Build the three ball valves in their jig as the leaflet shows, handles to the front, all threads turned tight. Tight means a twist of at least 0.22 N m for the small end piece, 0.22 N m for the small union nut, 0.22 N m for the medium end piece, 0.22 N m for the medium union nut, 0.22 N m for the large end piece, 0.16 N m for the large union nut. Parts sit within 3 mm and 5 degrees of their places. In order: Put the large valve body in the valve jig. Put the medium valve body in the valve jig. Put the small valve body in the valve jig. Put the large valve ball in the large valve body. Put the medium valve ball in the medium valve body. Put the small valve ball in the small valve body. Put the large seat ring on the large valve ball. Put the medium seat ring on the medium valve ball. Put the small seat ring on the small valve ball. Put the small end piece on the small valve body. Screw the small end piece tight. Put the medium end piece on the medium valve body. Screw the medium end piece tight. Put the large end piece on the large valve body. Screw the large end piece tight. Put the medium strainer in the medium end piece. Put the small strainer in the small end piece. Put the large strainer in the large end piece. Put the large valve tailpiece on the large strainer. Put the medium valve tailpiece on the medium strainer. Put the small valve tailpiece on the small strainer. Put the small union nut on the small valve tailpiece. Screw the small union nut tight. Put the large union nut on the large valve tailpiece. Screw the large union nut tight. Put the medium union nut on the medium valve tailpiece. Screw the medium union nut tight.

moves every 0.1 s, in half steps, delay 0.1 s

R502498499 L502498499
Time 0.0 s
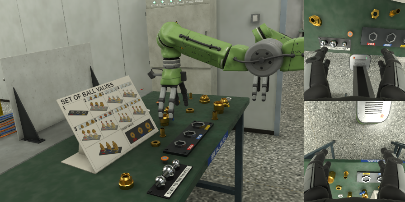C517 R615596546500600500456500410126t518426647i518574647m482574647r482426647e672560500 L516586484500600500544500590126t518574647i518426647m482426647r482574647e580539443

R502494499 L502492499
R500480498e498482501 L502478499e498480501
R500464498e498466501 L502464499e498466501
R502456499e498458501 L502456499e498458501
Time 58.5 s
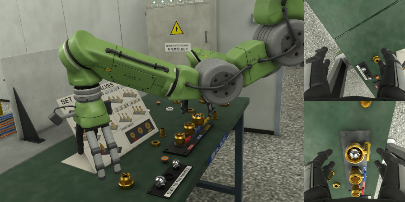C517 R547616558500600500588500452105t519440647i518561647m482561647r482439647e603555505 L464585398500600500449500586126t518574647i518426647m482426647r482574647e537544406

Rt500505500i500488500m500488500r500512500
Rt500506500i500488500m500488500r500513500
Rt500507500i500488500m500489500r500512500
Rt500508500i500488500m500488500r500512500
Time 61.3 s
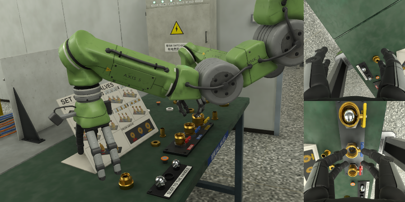C517 R536608530500600501588500452034t519475646i518525646m482525647r482475646e606554499 L464585398500600500449500586126t518574647i518426647m482426647r482574647e537544406

R451504376
R451506376
R451506376
R453506377
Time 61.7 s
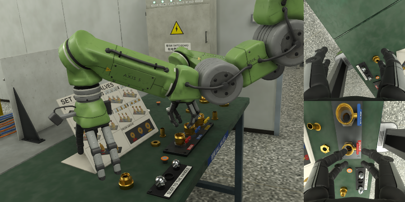C517 R525609504500600501588500452034t519475646i518525646m482525647r482475646e602556497 L464585398500600500449500586126t518574647i518426647m482426647r482574647e537544406

R453508375
R451510374
R451512376
R451512376
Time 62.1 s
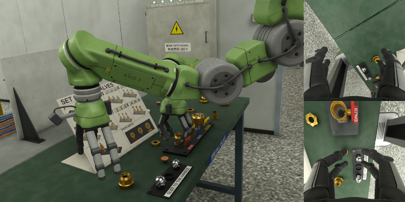C517 R514612478500600501588500452034t519475646i518525646m482525647r482475646e591556493 L464585398500600500449500586126t518574647i518426647m482426647r482574647e537544406

R451514376
R452516381
R456516390
R466514413
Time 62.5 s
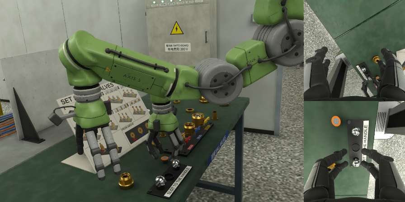C517 R504615452501600501588500452034t519475646i518525646m482525647r482475646e577553482 L463585398500600500449500586126t518574647i518426647m482426647r482574647e537544406

R476510438
R489506470
hold
hold
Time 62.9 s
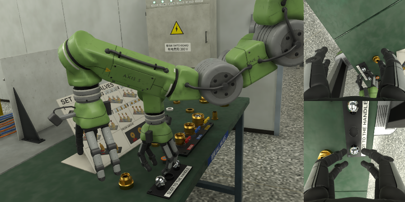C517 R499617441500600501588500452034t519475646i518525646m482525647r482475646e569549475 L463585397500600500449500586126t518574647i518426647m482426647r482574647e537544406

hold
R502498500
Rm500499500
R502508500r500501500
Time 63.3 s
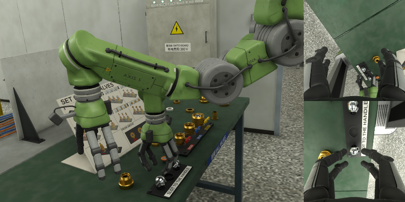C517 R499617441500600500588500452034t519475646i518525646m482525647r482475646e569549475 L464585398500600500449500586126t518574647i518426647m482426647r482574647e537544406

R502524500t500504499i500495499m500494498r500506498
R503538503t500502500i500498500m500497500r500502500
R503548503i500498500m500497500r500502500
R501544502t500504499i500494499m500493499r500506499
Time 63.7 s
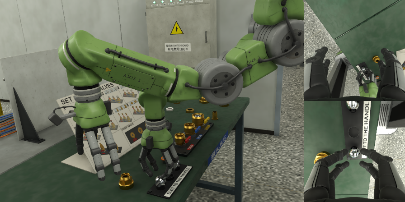C517 R499623441500600500588500452029t519478646i518522646m482521646r482478646e568550475 L464585398500600500449500586126t518574647i518426647m482426647r482574647e537544406

R502532500t500501500i500499500m500499500r500501500
R504518501t500504499i500494499m500495499r500506499
Rt500499501i500502501m500504501r500497501
R504500501
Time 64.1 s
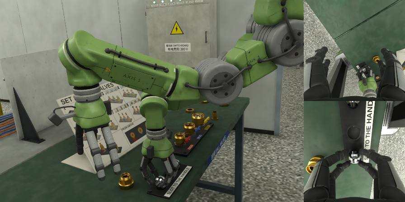C517 R499630441500600500588500452023t519480646i518519645m482517646r482482645e567550474 L463585398500600500449500586126t518574647i518426647m482426647r482574647e537544406

R502498500
Ri500501500m500501500r500499500
Rt500505500i500496500m500495500r500504500
Rm500495500
Rt500505500
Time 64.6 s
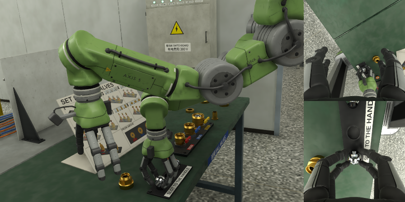C517 R499630441500600500588500452025t519480647i518521646m482520646r482479646e567550474 L464585398500600500449500586126t518574647i518426647m482426647r482574647e537544406

Rt500501500i500499500m500499500r500501500
Rt500504498i500494498m500494498r500505498
Ri500495498m500495498
Rt500504499r500504499
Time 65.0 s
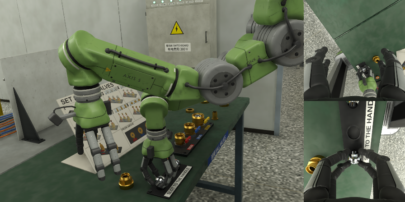C517 R499630441500600500588500452018t519483647i518517646m482517646r482483646e567550474 L464585398500600500449500586126t518574647i518426647m482426647r482574647e537544406

R502498500500498500500i500496499
Rt500504499m500495498r500504499
R502498500500500500500i500495499r500505499
R502498500500502500500m500494498
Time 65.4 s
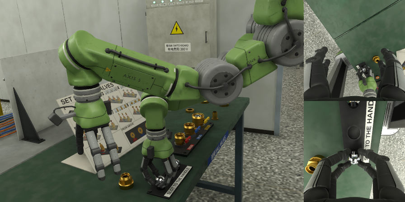C517 R499630441500600500588500453016t519484646i518516646m482515646r482484646e567550474 L464585398500600500449500586126t518574647i518426647m482426647r482574647e537544406

hold
hold
Rr500505498
hold
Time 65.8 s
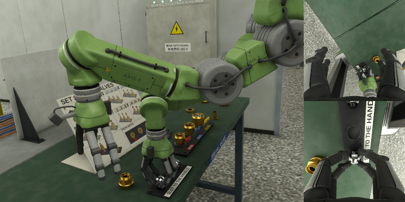C517 R499630441500600500588500452015t519485646i518516646m482515646r482485646e567550474 L464585398500600500449500586126t518574647i518426647m482426647r482574647e537544406

hold
R503498503
hold
hold
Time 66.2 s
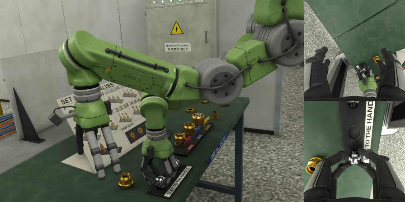C517 R499630441500600500588500452015t519485646i518516646m482515646r482485646e567550474 L463585398500600500449500586126t518574647i518426647m482426647r482574647e537544406

hold
R504496501
R504494501
R502490500m500495499r500504499
R502486500
R502480500
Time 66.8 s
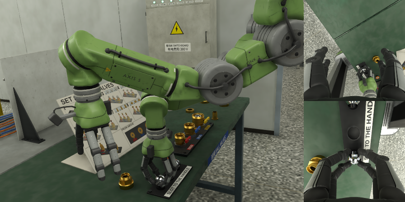C517 R499629442500600500588500452015t519485646i518516646m482515646r482485646e567550474 L463585398500600500449500586126t518574647i518426647m482426647r482574647e537544406

R503472503
R507456512
R512442528t499505498i500493498m500494498r500506498
R522436553t499506498i500492497m500493497r500507497
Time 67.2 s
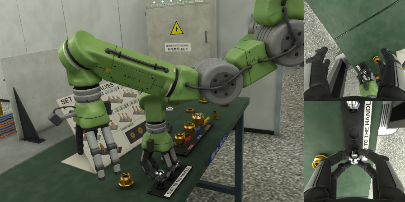C517 R500623443500600500588500452015t519485646i518516646m482515646r482484646e569550476 L463585398500600500449500586126t518574647i518426647m482426647r482574647e537544406

R530438576m500492497r500508497
R537448592
R540458597
R541470601
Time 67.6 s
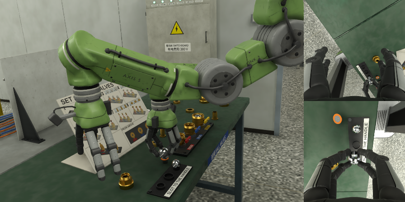C517 R505611457499600499588500452014t518485646i518515646m482515646r482485646e578553484 L464585398500600500449500586126t518574647i518426647m482426647r482574647e537544406

R538476602e546498538
R540484603e545496534
R542488603e546498530
R542494605
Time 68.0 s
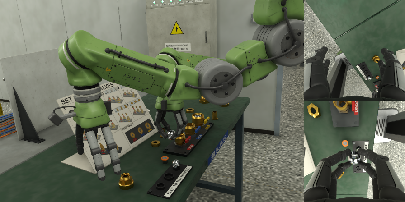C517 R513605478500600499588500452014t518485646i518515646m482515646r482485646e589554492 L463585398500600500449500586126t518574647i518426647m482426647r482574647e537544406

R542498605
R542504605
R540506605
R540512605
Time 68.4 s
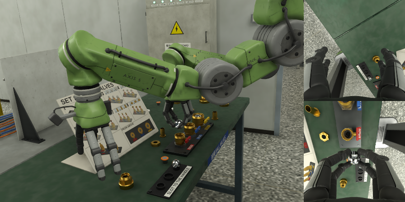C517 R521605499500600499588500452014t518485646i518515646m482515646r482485646e598554497 L464585398500600500449500586126t518574647i518426647m482426647r482574647e537544406

R540516605
R542524603
R539528599
R532530578
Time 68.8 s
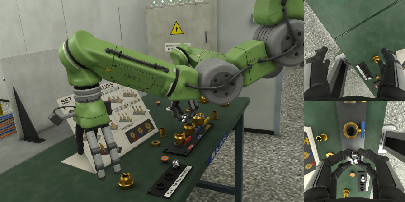C517 R529608521500600499588500452014t518485646i518515646m482515646r482485646e603555499 L464585398500600500449500586126t518574647i518426647m482426647r482574647e537544406

R523528555
R513518530
hold
hold
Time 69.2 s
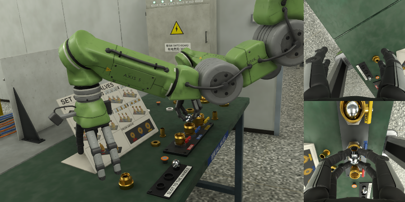C517 R534614534500600500588500452014t518485646i518515646m482515646r482485646e604556500 L464585398500600500449500586126t518574647i518426647m482426647r482574647e537544406

hold
hold
R502502500
R502506500
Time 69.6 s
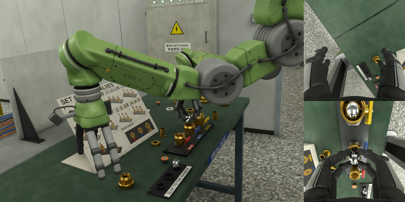C517 R534614534500600500588500452014t518485646i518515646m482515646r482485646e604556500 L464585398500600500449500586126t518574647i518426647m482426647r482574647e537544406

R502508500
R500508500
R500506498
R502504499
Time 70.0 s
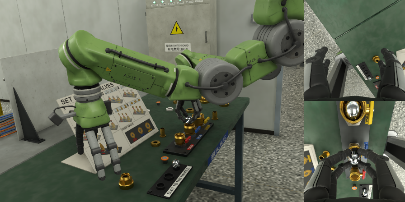C517 R534616534500600500588500452014t518485646i518515646m482515646r482485646e604556500 L464585398500600500449500586126t518574647i518426647m482426647r482574647e537544406

R502504500
hold
R502500500
hold
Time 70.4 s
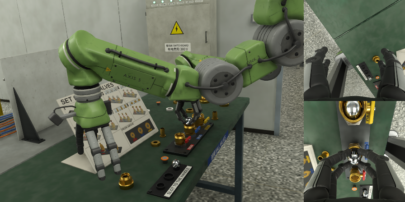C517 R534617534500600500588500452014t518485646i518515646m482515646r482485646e603557500 L464585398500600500449500586126t518574647i518426647m482426647r482574647e537544406

hold
R502500500
R502502499
hold
R504500501
R504500501
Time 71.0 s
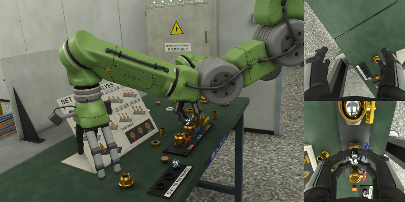C517 R534617534500600500588500452014t518485646i518515646m482515646r482485646e604557500 L464585398500600500449500586126t518574647i518426647m482426647r482574647e537544406

hold
R502500500
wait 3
R500498498
R500496498
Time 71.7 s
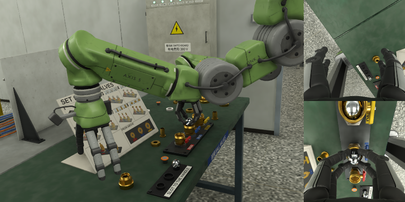C517 R534618534500600500588500452014t518485646i518515646m482515646r482485646e604557500 L464585398500600500449500586126t518574647i518426647m482426647r482574647e537544406

hold
hold
R502500500
hold
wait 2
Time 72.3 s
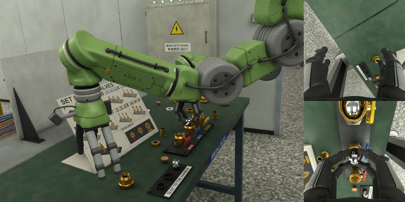C517 R534618534500600500588500452014t518485646i518515646m482515646r482485646e604557500 L464585398500600500449500586126t518574647i518426647m482426647r482574647e537544406

hold
R502500499t500503499i500496499m500496499r500504499
Rt500499500i500499500m500499500r500501500
Ri500501500m500501500r500499500
Rt500498500i500502500m500502500r500498500
Rt500498500i500502500m500502500r500498500
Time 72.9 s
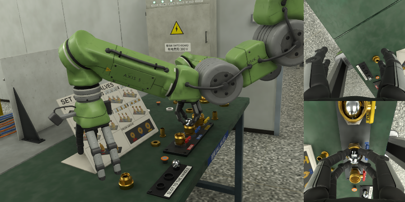C517 R534618533500600500588500452017t519483646i518516646m482516646r482484646e604557500 L464585398500600500449500586126t518574647i518426647m482426647r482574647e537544406

Rt500497500i500503500m500503500r500497500
Rt500492500i500509500m500509500r500491500
Rt500487500i500514500m500514500r500485500
Rt500483500i500518500m500518500r500481500
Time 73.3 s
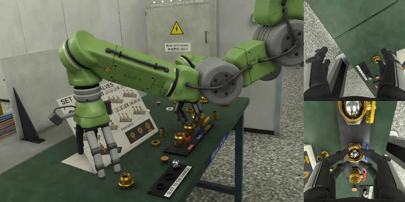C517 R534618533500600500588500452028t519478647i518522646m482521646r482478646e604557500 L464585398500600500449500586126t518574647i518426647m482426647r482574647e537544406

Rt500481500i500520500m500520500r500480500
Rt500481500i500520500m500520500r500480500
Rt500481500i500520500m500520500r500480500
Rt500484500i500519500m500519500r500480500
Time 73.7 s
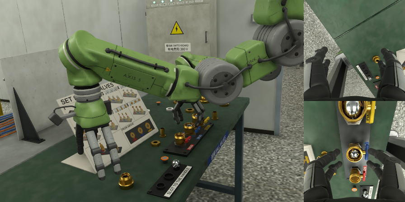C517 R534618533500600500588500452073t519455647i518544647m482544647r482456646e604557500 L464585398500600500449500586126t518574647i518426647m482426647r482574647e537544406

Rt500482500i500519500m500518500r500483500
Rt500482500i500519500m500515500r500485501
Ri500511500m500513500r500486500
Rt500493500i500509500m500509500r500490500
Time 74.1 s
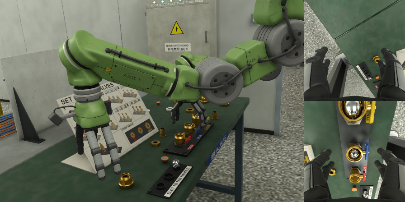C517 R534618533500600500588500452119t519432647i518568647m482565647r482434647e604557500 L464585398500600500449500586126t518574647i518426647m482426647r482574647e537544406

Rt500497501m500507500
Rt500497500
Rt500497500i500501500
Rt500501499i500499500m500499500r500501500
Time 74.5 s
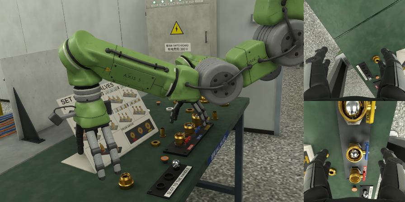C517 R534618533500600500588500452126t519427647i518574647m482574647r482426647e604557500 L464585398500600500449500586126t518574647i518426647m482426647r482574647e537544406

Rt500508500i500493500m500493500r500507500
R504498501t500512500i500488500m500488500r500512500
Rt500511500i500489500r500511500
R502498500t500508499i500490499m500490499r500510499
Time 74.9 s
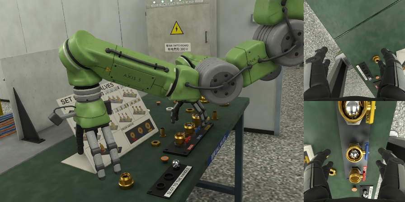C517 R534618534500600500588500452113t519435647i518565647m482565647r482435647e604557500 L464585398500600500449500586126t518574647i518426647m482426647r482574647e537544406

Rt500506499i500490499m500490499r500511499
Rt500505500i500490500m500489500r500511500
Rt500505500i500488500m500488500r500512500
Rt500507500i500488500m500488500r500513500
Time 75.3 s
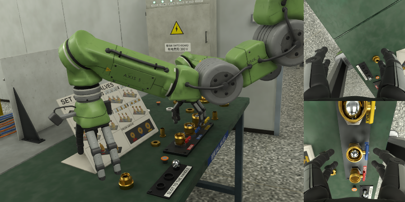C517 R534618534500600500588500452094t519443647i518553647m482553647r482448647e604557500 L464585398500600500449500586126t518574647i518426647m482426647r482574647e537544406

Rt500508500i500488500m500488500r500512500
Rt500508500i500488500m500488500r500512500
Rt500508500i500488500m500488500r500512500
Rt500509500i500489500m500490500r500505500
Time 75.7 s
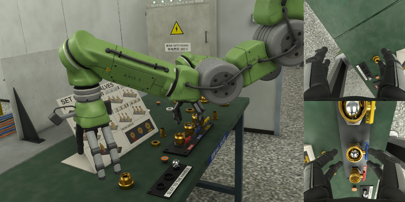C517 R534618534500600500588500452070t519453647i518539647m482539647r482462647e604557500 L464585398500600500449500586126t518574647i518426647m482426647r482574647e537544406

Rt500509500i500495500m500495500r500505500
Rt500511500i500496500m500496500r500504500
Rt500501500i500497500r500503500
Rt500504499i500491498m500491498r500509498
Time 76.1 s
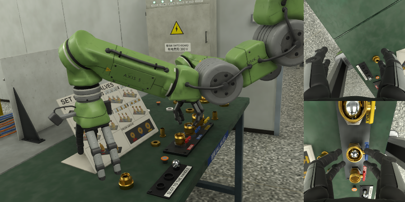C517 R534618534500600500588500452051t519464647i518531647m482531647r482468647e604557500 L464585398500600500449500586126t518574647i518426647m482426647r482574647e537544406

Rt500503500i500499500m500499500r500501500
Rt500505500
Rt500504501i500504501
Rt500502500m500502500
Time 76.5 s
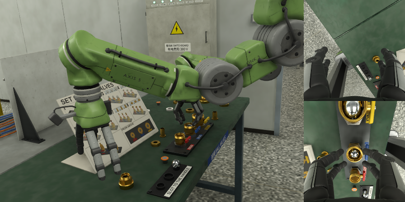C517 R534618534500600500588500452045t519467646i518529647m482529647r482471646e604557500 L464585398500600500449500586126t518574647i518426647m482426647r482574647e537544406

Rt500502500
R502498500
R502490500
R502480499
R497472481
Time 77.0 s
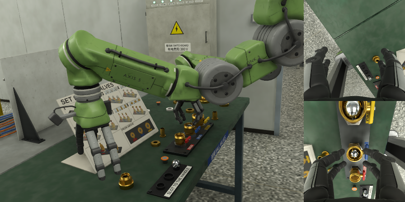C517 R534616534500600500588500452044t519470647i518530647m482530646r482470647e604557500 L464585398500600500449500586126t518574647i518426647m482426647r482574647e537544406

R487466451
R475470417
R467482386
R460494370
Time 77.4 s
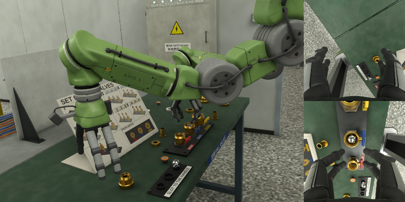C517 R530610521500600501588500452044t519470647i518530647m482530646r482470647e604555499 L464585398500600500449500586126t518574647i518426647m482426647r482574647e537544406

R459504366
R460510364
R459514366
R461518368
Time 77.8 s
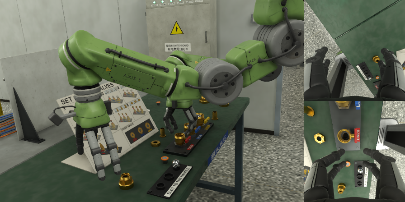C517 R521611493500600501588500452044t519470647i518530647m482530646r482470647e598556496 L464585398500600500449500586126t518574647i518426647m482426647r482574647e537544406

R462522371
R468522391
R477518420
R487512453
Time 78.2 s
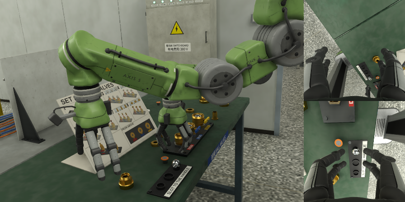C517 R513616468501600501588500452044t519470647i518530647m482530646r482470647e588557490 L463585398500600500449500586126t518574647i518426647m482426647r482574647e537544406

R496504483
hold
hold
hold
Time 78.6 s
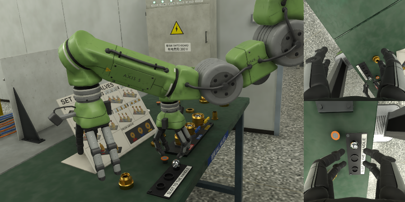C517 R512617464500600500588500452044t519470647i518530647m482530646r482470647e585556487 L464585398500600500449500586126t518574647i518426647m482426647r482574647e537544406

hold
R502516500498500500500t500503500i500497500m500497500r500503500
R501532502497500495500t500504499i500494499m500495499r500505499
R501544502496500493500t500502500i500498500m500498500r500502500
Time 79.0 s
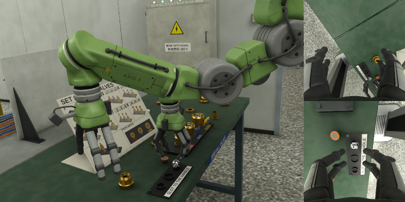C517 R512620464501600499588499452042t519471647i518529647m482529646r482471647e585557488 L464585398500600500449500586126t518574647i518426647m482426647r482574647e537544406

R500546502494500492500t500502499i500496499m500497499r500503499
R501542502t500500501i500501500m500500501r500499500
R502528500
R504514501m500501501r500499501
